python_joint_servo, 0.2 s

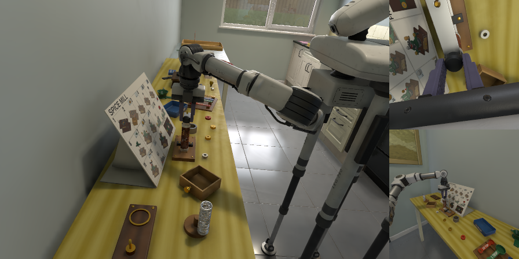R joints -65 114 77 99 65 98 -129, 709 86 1022, 0 0 -100, -100 0 0, 27. Torso joints 547. Camera 664 874 1402, 1 -88 -48, -99 -6 8
arm.servo_j([-1.131, 1.982, 1.346, 1.721, 1.128, 1.711, -2.245])
arm.gripper.move(0.027)
torso.move(0.547)

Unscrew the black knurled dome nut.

arm.servo_j([-1.143, 2.027, 1.379, 1.724, 1.091, 1.671, -2.665])
arm.gripper.move(0.000)
